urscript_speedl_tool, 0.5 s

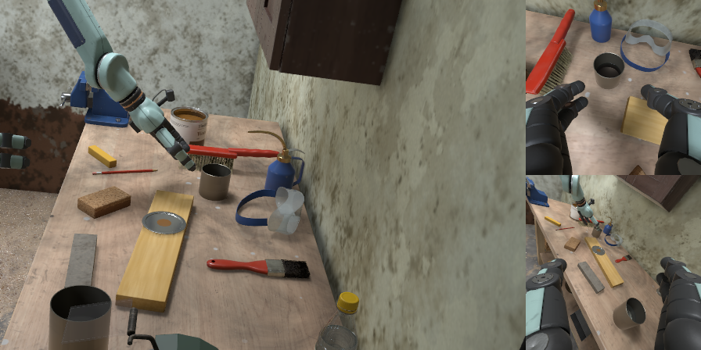R -366 488 957, 68 31 67, 73 -41 -55, 152, tips 0 -92 177, 15 90 178, -15 90 178. L -85 684 1490, 70 71 10, 29 -15 -95, 93, tips 0 59 177, 15 -57 178, -15 -57 178. Camera 1672, 7 43 90, 99 -17 0

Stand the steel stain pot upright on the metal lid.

speedl(in_tool([0.000, 0.000, 0.000, 0.00, 0.00, 0.00]), a=5) # right
rq_move(0) # right
set_thumb([0.000, 0.000, 0.000]) # right
set_index([0.000, 0.000, 0.000]) # right
set_middle([0.000, 0.000, 0.000]) # right
speedl(in_tool([0.017, -0.018, 0.057, 0.06, 0.13, 0.30]), a=5) # left
rq_move(97) # left
set_thumb([0.000, 0.000, 0.000]) # left
set_index([0.000, 0.000, 0.000]) # left
set_middle([0.000, 0.000, 0.000]) # left
